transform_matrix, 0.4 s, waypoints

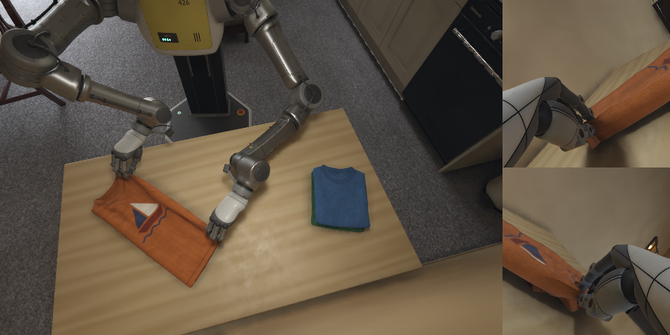R 590 -173 41, 44 -28 -85, 72 -46 52, 0, tips 19 49 132, 26 63 136, 6 61 135, -11 56 131. L 799 137 38, 44 -28 -85, -72 47 -52, 0, tips 19 -52 131, 27 -63 136, 5 -60 135, -11 -55 131. Base. Camera 991 242 871, -45 1 -89, 1 100 0
right matrix: 0.539 0.718 0.441 0.590 0.842 -0.461 -0.279 -0.173 0.003 0.522 -0.853 0.041; gripper: 0.000; thumb: 0.019 0.049 0.132; index: 0.026 0.063 0.136; middle: 0.006 0.061 0.135; ring: -0.011 0.056 0.131
left matrix: -0.544 -0.715 0.438 0.799 -0.839 0.468 -0.277 0.137 -0.007 -0.519 -0.855 0.038; gripper: 0.000; thumb: 0.019 -0.052 0.131; index: 0.027 -0.063 0.136; middle: 0.005 -0.060 0.135; ring: -0.011 -0.055 0.131
base: 0.000 0.000 0.000

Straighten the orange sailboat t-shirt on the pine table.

right matrix: 0.540 0.715 0.444 0.587 0.842 -0.459 -0.284 -0.171 0.000 0.527 -0.850 0.037; thumb: 0.022 0.076 0.117; index: 0.022 0.042 0.126; middle: 0.006 0.050 0.130; ring: -0.011 0.056 0.132
left matrix: -0.544 -0.713 0.443 0.796 -0.839 0.465 -0.283 0.138 -0.004 -0.526 -0.851 0.034; thumb: 0.022 -0.078 0.116; index: 0.022 -0.042 0.126; middle: 0.005 -0.049 0.130
